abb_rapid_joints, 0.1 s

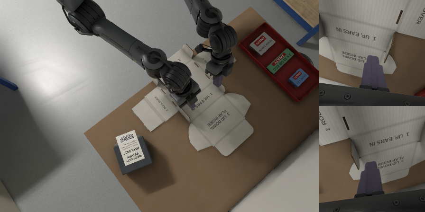R joints 27 -9 -12 69 -2 -76 17, 644 -67 104, 35 14 -92, -1 99 14, 0. L joints 26 -10 -12 70 6 -76 10, 642 70 104, 36 -13 -92, -1 99 -14, 0. Torso joints 569. Base. Camera 730 -296 939, -18 15 -97, 63 78 0
T_ROB_R: MoveAbsJ [27.2,-8.9,-11.6,69.3,-1.9,-75.6,16.6], vmax, fine, tool0;
T_ROB_R: g_MoveTo 0.0;
T_ROB_L: MoveAbsJ [26.5,-10.0,-11.7,70.0,5.9,-75.6,10.1], vmax, fine, tool0;
T_ROB_L: g_MoveTo 0.0;
Set_torso [569.1];
Set_base [0.0,0.0,0.0];

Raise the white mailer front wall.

T_ROB_R: MoveAbsJ [25.4,-8.7,-12.2,71.9,-1.7,-76.4,16.7], vmax, fine, tool0;
T_ROB_L: MoveAbsJ [25.2,-9.0,-13.6,71.9,6.8,-76.2,10.5], vmax, fine, tool0;
T_ROB_L: g_MoveTo 40.0;
Set_base [0.0,-0.1,0.0];
